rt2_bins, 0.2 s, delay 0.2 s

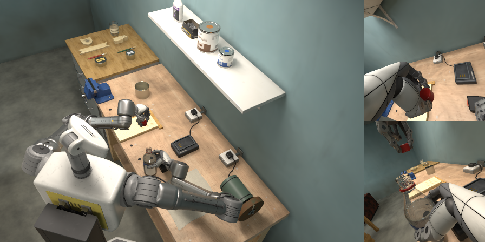R 456 -109 130, -14 81 -57, 98 17 -1, 60, tips 13 14 134, 25 90 135, 7 91 135, -11 89 131. L 577 -39 305, 1 -1 -100, -98 20 -1, 26, tips 15 -29 134, 26 -71 135, 6 -71 135, -11 -47 60. Camera -466 -483 1566, 65 14 -74, 25 -97 3

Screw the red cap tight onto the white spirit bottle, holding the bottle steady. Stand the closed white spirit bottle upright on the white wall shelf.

0 128 128 128 128 128 128 144 128 128 128 128 128 128 128 128 128 128 128 128 98 112 125 128 130 157 228 128 128 128 128 128 128 128 128 128 128 128 128
